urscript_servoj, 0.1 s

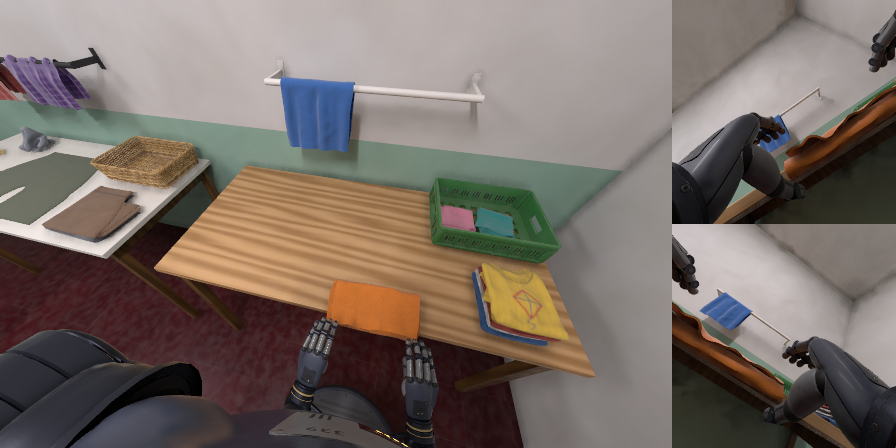R joints -26 8 -20 67 11 74 -12, 320 -141 7, 96 13 -24, 23 8 97, 82, tips 15 -2 124, 21 95 125, 4 95 126, -12 96 122, -28 96 107. L joints -25 1 -22 65 7 75 -17, 318 82 7, 97 -12 -23, -22 8 -97, 83, tips 15 2 124, 21 -96 125, 4 -95 125, -13 -97 122, -28 -96 106. Torso joints 785. Base. Head 14 48. Camera 126 19 714, 65 16 -74, 24 -97 0
servoj([-0.4586, 0.1353, -0.3449, 1.1761, 0.1847, 1.2931, -0.2153]) # right
rq_move(36) # right
set_thumb([0.015, -0.002, 0.124]) # right
set_index([0.021, 0.095, 0.125]) # right
set_middle([0.004, 0.095, 0.126]) # right
set_ring([-0.012, 0.096, 0.122]) # right
set_little([-0.028, 0.096, 0.107]) # right
servoj([-0.4397, 0.0240, -0.3771, 1.1264, 0.1264, 1.3030, -0.2910]) # left
rq_move(34) # left
set_thumb([0.015, 0.002, 0.124]) # left
set_index([0.021, -0.096, 0.125]) # left
set_middle([0.004, -0.095, 0.125]) # left
set_ring([-0.013, -0.097, 0.122]) # left
set_little([-0.028, -0.096, 0.106]) # left
set_torso([0.785])
set_base([0.000, 0.000, 0.0000])
set_head([0.2427, 0.8387])

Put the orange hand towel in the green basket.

servoj([-0.4350, 0.1297, -0.3462, 1.1667, 0.2060, 1.2765, -0.1770]) # right
rq_move(34) # right
set_little([-0.028, 0.097, 0.106]) # right
servoj([-0.4186, 0.0172, -0.3758, 1.1213, 0.1474, 1.2816, -0.2569]) # left
set_thumb([0.015, 0.003, 0.124]) # left
set_index([0.021, -0.095, 0.125]) # left
set_little([-0.028, -0.097, 0.106]) # left
set_base([0.000, 0.000, -0.0001])
set_head([0.2403, 0.8388])
